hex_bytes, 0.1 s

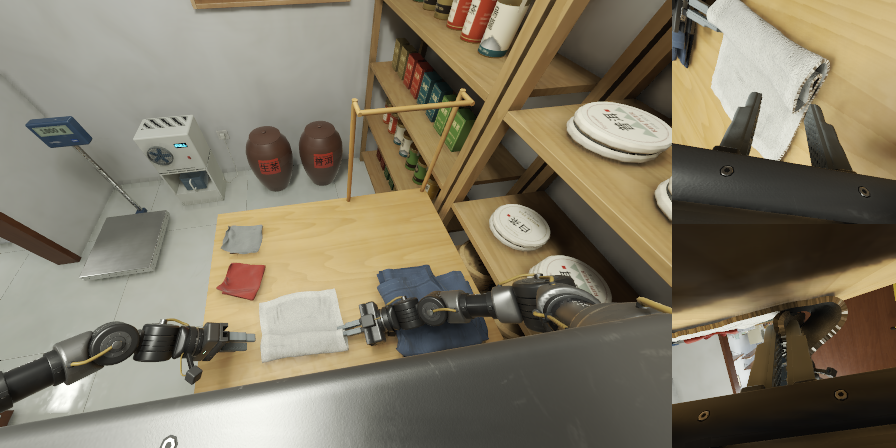R 19 795 170, -90 40 -15, 16 -1 -99, 7. L -247 741 130, 74 66 11, -61 73 -31, 41. Base. Head -9 54. Camera 1623, 0 81 58, 100 0 0

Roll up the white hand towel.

800800800800800800F6280080F8028197F38ED990800800800800800
